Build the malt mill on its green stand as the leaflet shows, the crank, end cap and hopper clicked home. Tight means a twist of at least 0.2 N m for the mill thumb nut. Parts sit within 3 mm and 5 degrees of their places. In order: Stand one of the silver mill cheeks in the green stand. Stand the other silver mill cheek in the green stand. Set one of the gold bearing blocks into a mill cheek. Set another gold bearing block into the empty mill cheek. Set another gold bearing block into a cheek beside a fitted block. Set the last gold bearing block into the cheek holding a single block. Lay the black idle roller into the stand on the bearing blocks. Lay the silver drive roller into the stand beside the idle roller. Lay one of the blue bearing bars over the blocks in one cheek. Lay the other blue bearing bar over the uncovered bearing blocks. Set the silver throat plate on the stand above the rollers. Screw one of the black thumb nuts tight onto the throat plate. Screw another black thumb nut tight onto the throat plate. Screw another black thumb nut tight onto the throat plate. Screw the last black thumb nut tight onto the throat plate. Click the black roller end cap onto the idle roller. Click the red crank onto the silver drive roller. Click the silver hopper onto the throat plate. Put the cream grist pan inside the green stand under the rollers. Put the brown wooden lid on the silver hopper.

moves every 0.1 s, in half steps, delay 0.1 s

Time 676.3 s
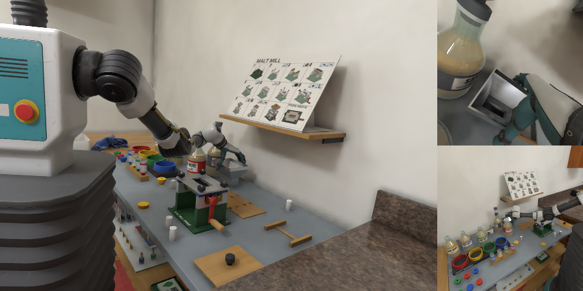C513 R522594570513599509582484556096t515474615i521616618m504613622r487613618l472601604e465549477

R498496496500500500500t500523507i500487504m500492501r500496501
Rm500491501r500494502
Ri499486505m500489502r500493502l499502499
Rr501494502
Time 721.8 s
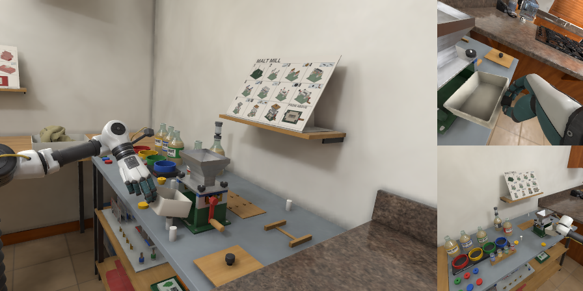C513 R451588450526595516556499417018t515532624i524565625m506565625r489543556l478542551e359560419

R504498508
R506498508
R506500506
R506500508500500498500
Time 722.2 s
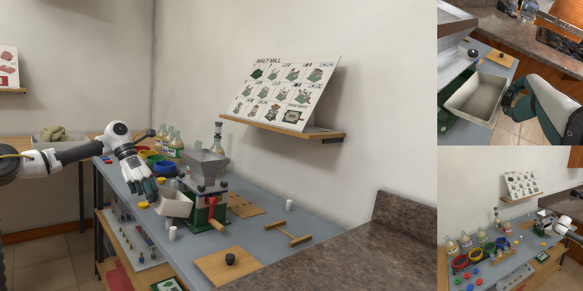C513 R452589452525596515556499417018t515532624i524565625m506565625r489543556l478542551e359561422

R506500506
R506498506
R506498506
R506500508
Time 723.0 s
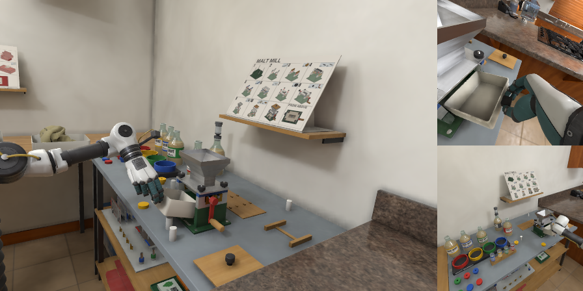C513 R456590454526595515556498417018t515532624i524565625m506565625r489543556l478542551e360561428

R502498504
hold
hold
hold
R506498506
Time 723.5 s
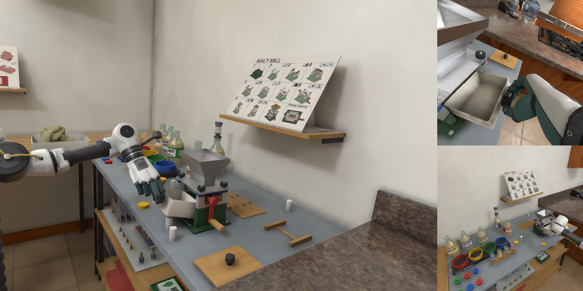C513 R457590455526595515556498417018t515532624i524565625m506565625r489543556l478542551e360561429

R515502511
R521504517
R521506517
R521506517502500500500
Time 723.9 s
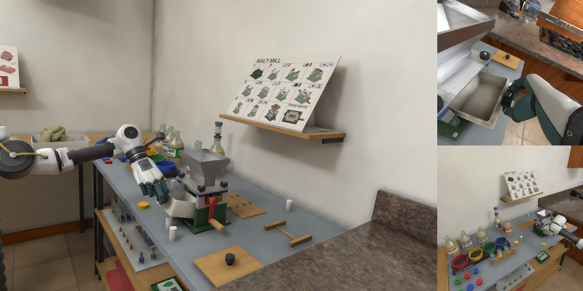C513 R461592457526595515556498417018t515532624i524565625m506565625r489543556l478542551e362560435

R519504515
R519502515
R519504515
R515506515502500496500
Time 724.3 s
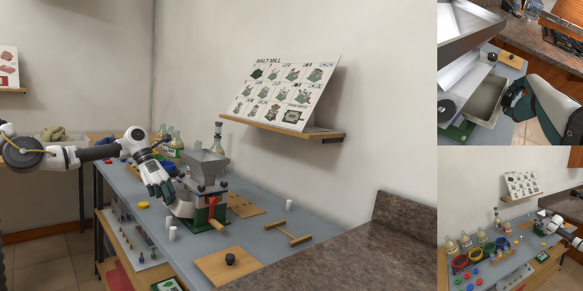C513 R465593460525595516556499417018t515532624i524565625m506565625r489543556l478542551e364558439

R513506513504500494500
R511506509504500494500
R513506509506500492500
R511512509507500490500
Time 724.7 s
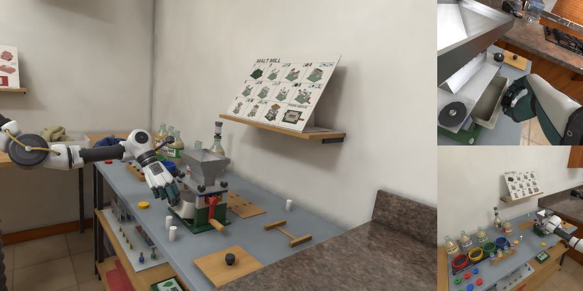C513 R468596462528594518556499417018t515532624i524565625m506565625r489543556l478542551e365557443

R511516509509500485500
R510518507511500483500
R510518507511500483500
R510516507509500485500
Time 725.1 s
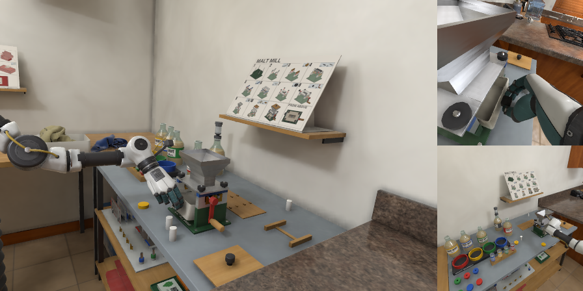C513 R472600465538589524556499417018t515532624i524565625m506565625r489543556l478542551e363558444

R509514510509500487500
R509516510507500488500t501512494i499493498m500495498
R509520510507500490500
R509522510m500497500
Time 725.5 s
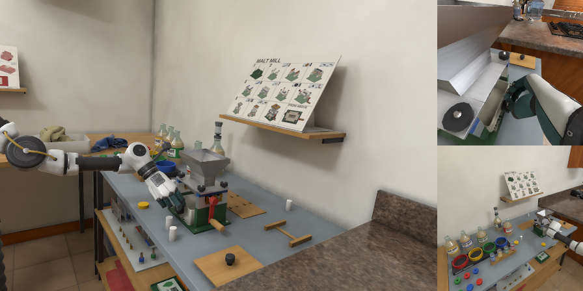C513 R474602466545584529556498417000t516549619i523556623m506552620r489543556l478542551e363559444

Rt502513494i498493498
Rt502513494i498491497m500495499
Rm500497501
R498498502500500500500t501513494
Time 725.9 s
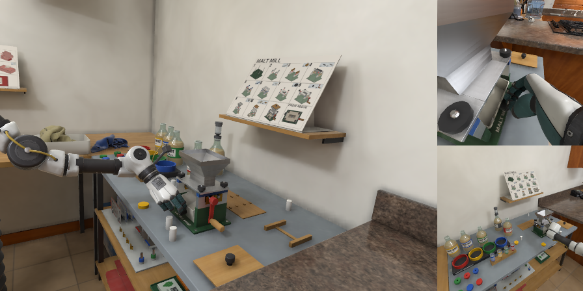C513 R475604466546584529556499417000t517550619i523557624m506550619r489543556l478542551e363558445

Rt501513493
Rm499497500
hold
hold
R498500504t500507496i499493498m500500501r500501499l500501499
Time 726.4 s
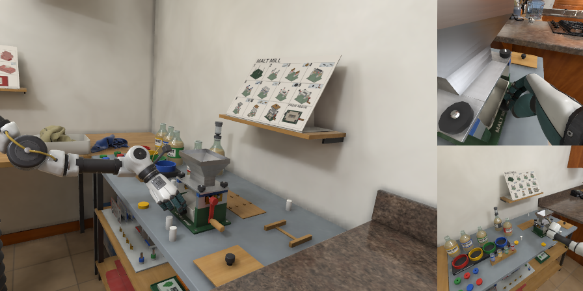C513 R475603466546584529556498417000t516550619i523557624m505549620r489543556l478542551e363559445

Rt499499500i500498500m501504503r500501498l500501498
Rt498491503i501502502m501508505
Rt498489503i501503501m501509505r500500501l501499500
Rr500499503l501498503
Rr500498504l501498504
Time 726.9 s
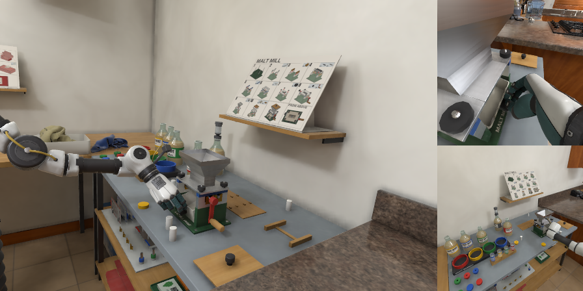C513 R475603466546584529556498417000t516544621i524558625m505550620r490544555l478542550e363559445

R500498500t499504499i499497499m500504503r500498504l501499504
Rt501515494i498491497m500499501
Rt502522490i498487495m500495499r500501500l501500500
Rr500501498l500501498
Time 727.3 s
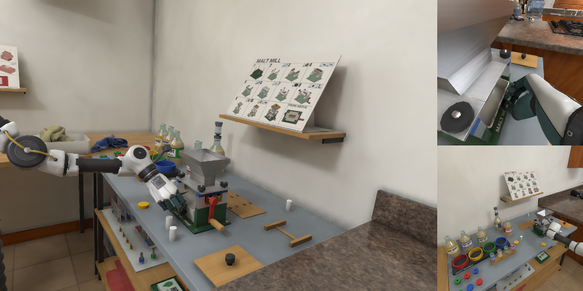C513 R475603466546584529556499417000t516546620i523555624m505550621r490541559l479541554e363559445

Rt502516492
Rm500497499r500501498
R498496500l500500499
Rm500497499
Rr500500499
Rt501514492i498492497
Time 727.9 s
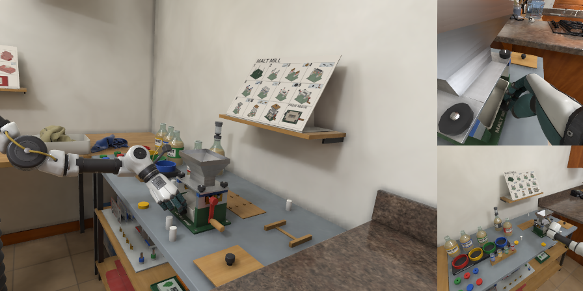C513 R475603466546584529556499417000t517549619i524555624m505549621r490543556l478541551e363559445

Rm499497499
Rt501513492
R498496500i498493497
Rt501512493
Rt501511493
Rt500509494i499494498m500498499
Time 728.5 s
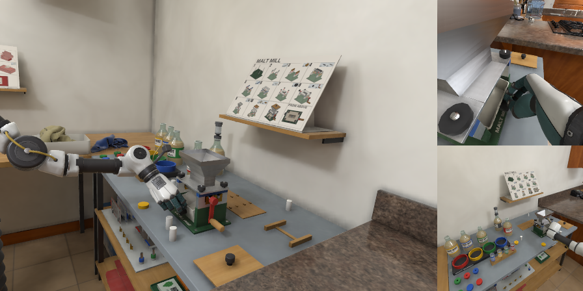C513 R475603466546584529556499417000t516551618i524555624m504549620r490543556l478541551e363559445

R498500502t499496499i500502500m500506502r500499502l501500501
R498502504t498477504i501514502m501518504r500499504l501499503
Rt497467505i502520503m501525505r500498509l501498507
Ri502519502m501524506
Rt499482502i501515501m501523505r500499505
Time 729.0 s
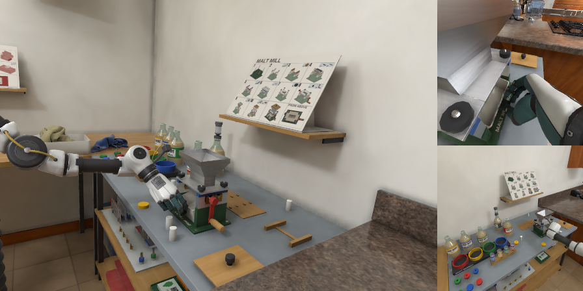C513 R475603466546584529556499417023t514528622i525568626m505564623r490541562l479540556e363559445

Rt500494502i499506500m501507502r500500502l500500502
Rt501499501i498500500m501500500l500500502
Rt501502501i499497500
Rm500497499
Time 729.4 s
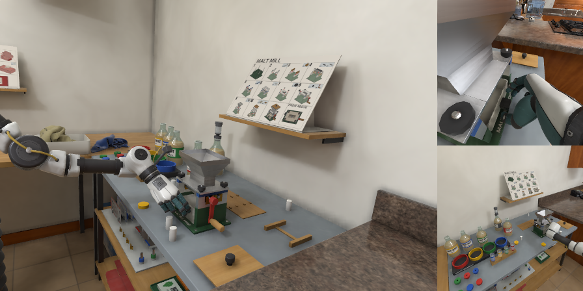C513 R476604467546584529556499417044t514517623i525577626m506576626r490541566l479539559e363558445

hold
Ri499499500
Ri499499499
Rt501501501i499499499
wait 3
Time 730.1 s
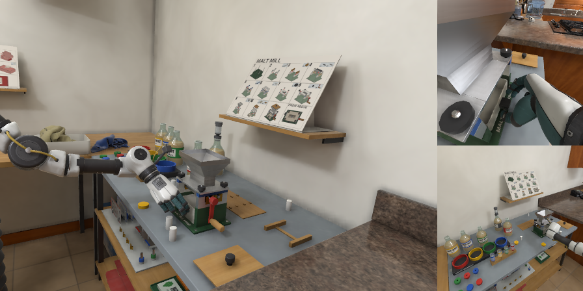C513 R475604467546584529556499417039t515520625i523574625m506574625r490541566l479539560e363558445

R496502504
R498508508t500505500i500496500m500495500
R498506508
Rt500506500i500496500m500495500
Rt500505500i500496500m500495500
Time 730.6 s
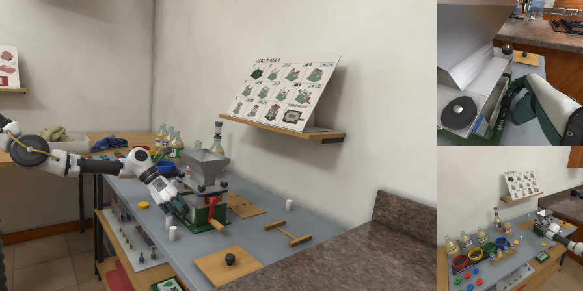C513 R475606468545584529556499417031t515524625i523570625m506570625r490541566l479539560e363558447

Rt500505500i500496500m500495500
Rt500505500i500496500m500495500
Rt500505500i500495500m500495500
Rt500500499i500495500m501500500
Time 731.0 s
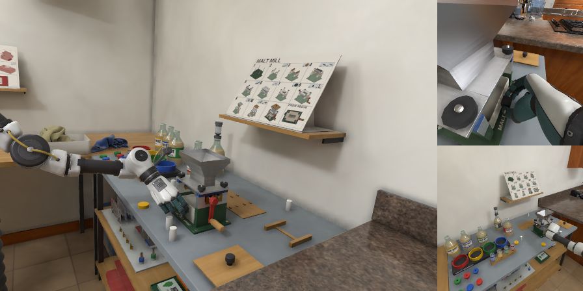C513 R475605468546584529556499417023t515528625i523566625m506565626r490541566l479539560e363558447

Rt500503499i500499500m500499499
Rt501511497i500498499m500496498r500500499l500500499
Rt501519495i499494498m499492497r500500497l500500497
Rt502522493i499491497m499489496l501500497
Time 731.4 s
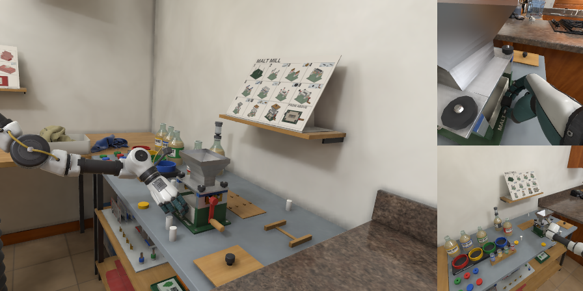C513 R476606468546584529556499417020t515530624i524565625m506565625r490541565l479539559e363558447

Rr500500497
R500496500i499490497r500500497l501501498
R502494502l501500498
R504494502r500500497l500500498
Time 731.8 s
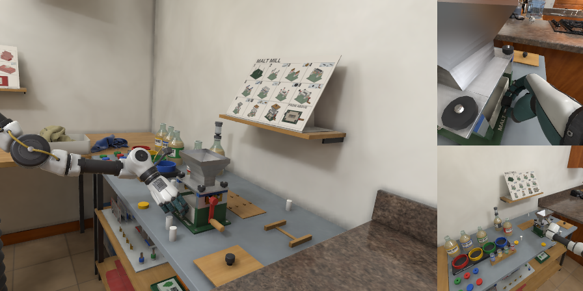C513 R476605468546584529556499417019t515531624i524564625m506564625r490541561l479540556e364558448

Rr500500497l500500498
R500494502
Ri499491497m500490496r500501497l500501498
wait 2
Rt501511497i499496499m500495498
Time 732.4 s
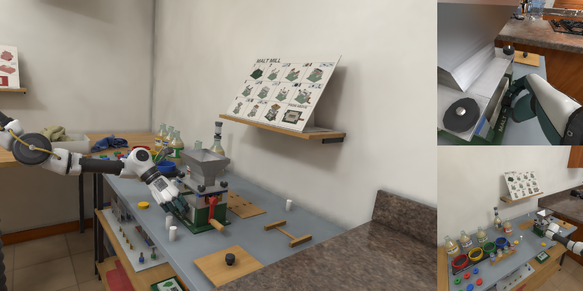C513 R476606468545584529556499417019t515530624i524564625m506564625r490541557l479541552e364557448

Rt500501500i500500501m499500500r500499501l500500501
Rt500498500i500502500m500502500
Rt500496500i500504500m500504500
R494486498t500493500i500508500m500507500r500500502l500500502
R488474495t500493500i501509500m500505500l501498503
R481464489t500496500i501508500r499501504
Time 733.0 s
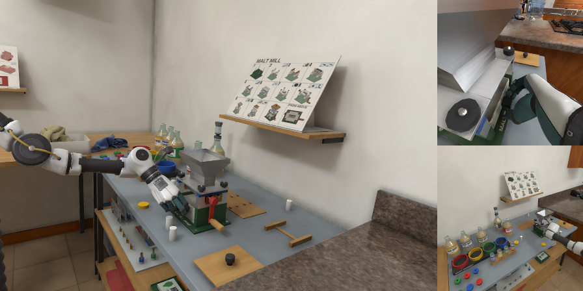C513 R476604468546584529556499417033t515523625i523572625m506571625r491540559l478540555e363558447

R479458485498498500500t500496500m500503500r500500504l501499503
R483446479486492503500i500501500r500500504l500500502
R488430473472484506500i500499500r500500502l500500502
R490422470466478508500r500500502l500500502
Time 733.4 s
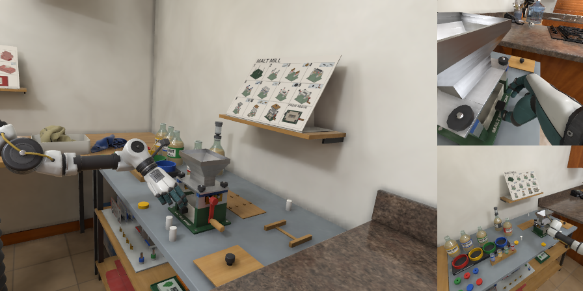C513 R473594464543587524560492420040t515520625i524575625m506574625r490541564l479539558e363560440

R488424471464476508500r500500502
R487436477470480508500
R487452485478486507500
R492472492488492505500
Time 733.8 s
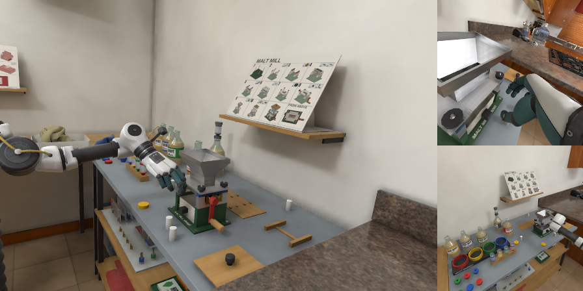C513 R471583459536592512570482431040t515520625i524574625m506574625r490541566l479539559e364558435

hold
hold
hold
B501497498
B505489493
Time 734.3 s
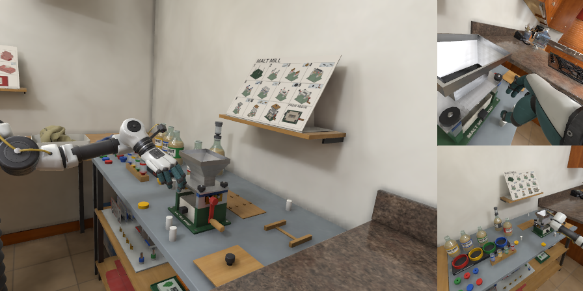C513 R470581458535593510572480433040t515520625i524574625m506574625r490541566l479539559e365558433

B510477485
B515464477
B518454470
B521446465
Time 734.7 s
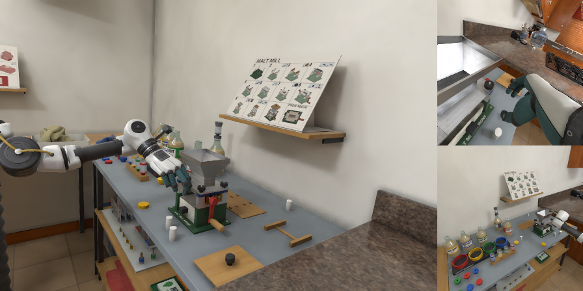C513 R481580444536593508568480430040t515519625i524574625m506574625r490541566l479539559e377557422

B523443463
B523442463
B522443463
B520449466
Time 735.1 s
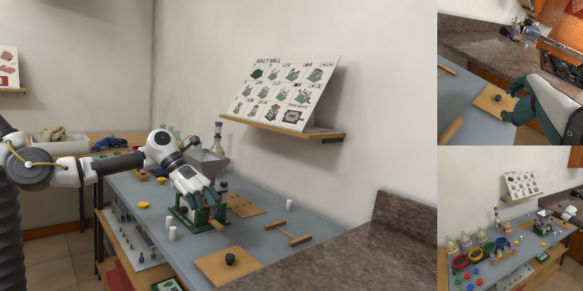C513 R501581415536593505561481423040t515519625i524574625m506574625r490541566l479539559e392557407

B517456471
R492492502 B514466477
B509478485
B504490493
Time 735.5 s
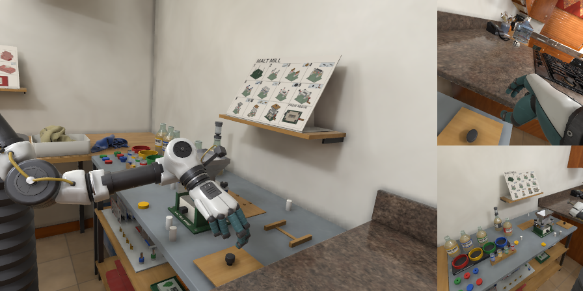C513 R515582385536593501554481418040t515520625i524574625m506574625r490541566l479539559e406558386

hold
hold
hold
hold
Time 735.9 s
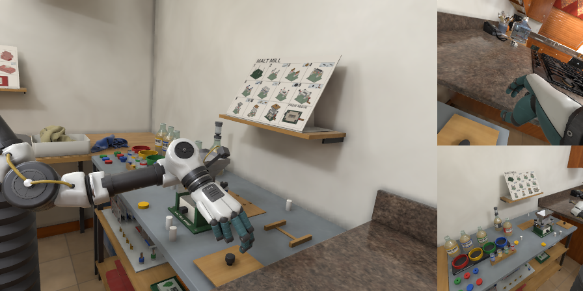C513 R515580384536593501553480418040t515519625i524574625m506574625r490541566l479539559e407558386

hold
hold
hold
hold
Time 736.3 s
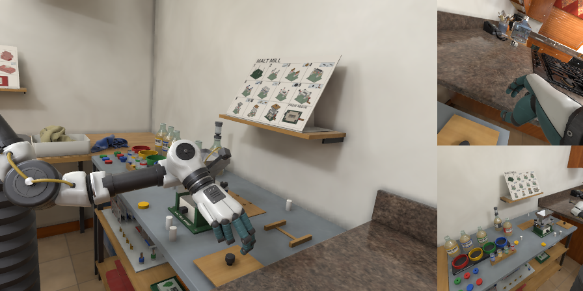C513 R516581384536593501553481418040t515519625i524574625m506574625r490541566l479539559e407558386

hold
hold
R499512518499490510500
R502530536495478520500
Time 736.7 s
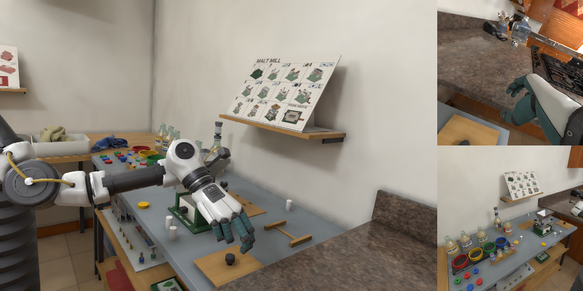C513 R516581384536593501553480418040t515519625i524574625m506574625r490541566l479539559e407558386

R503546562492464529500
R502552576490454533500
R499552586490448533500
R496542582492452529500
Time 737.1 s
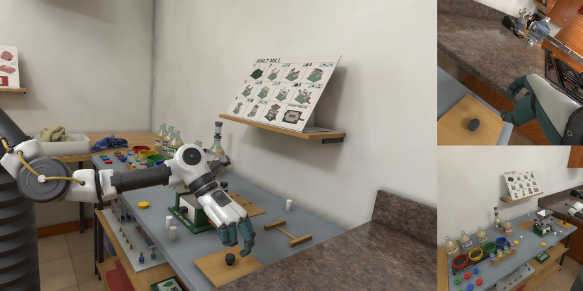C513 R516591396515599502576490435040t515519625i524574625m506574625r490541566l479539559e410557398

R496530568493460522500
R497518548497472514500
R495508526498484506500
hold
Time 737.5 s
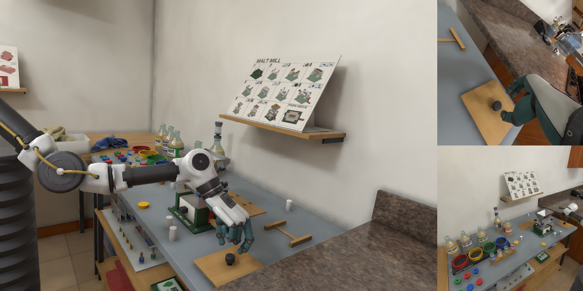C513 R515597408502600500589499455040t515519625i524574625m506574625r490541566l479539559e412555404

R496496502500498500500
hold
hold
R498518500
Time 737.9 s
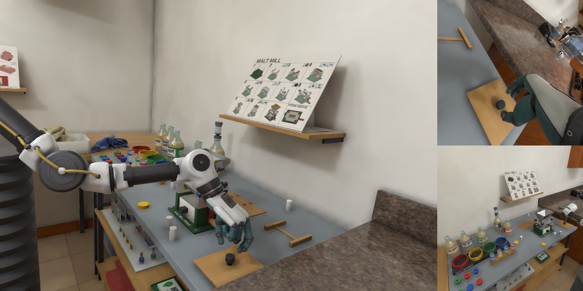C513 R515598409501600500591500458040t515519625i524574625m506574625r490541566l479539559e412555405

R498538498498500500500
R496548500
R496540500500500500500t500506500i500496500m501495500
R496524500
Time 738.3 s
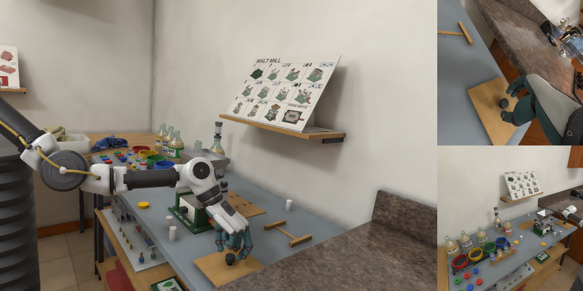C513 R515605409500600500591500458040t515520625i524574625m506574625r490541566l479539559e412555407

Rt500506500i500496500m500495500
Rt500505500i500496500m500494500
Rt500505500i500496500m500495500
Rt500505500i500496500m500494500
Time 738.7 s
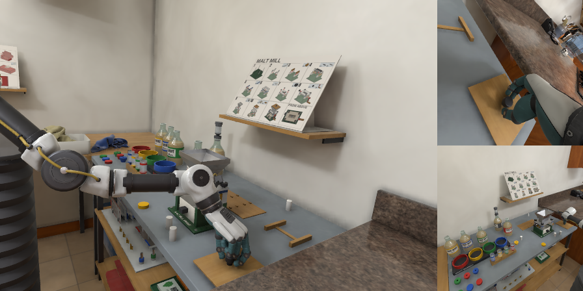C513 R515608409500600500591500458026t515527625i524569625m506567626r490541566l479539559e412555407

Rt500505500i500496500m500494500
Rt500500499i500496500m500499499
Ri500495500m500500499
Rt501507498i499499499m500496498
Rt501515497i499497499m500493498r500500498l500501498
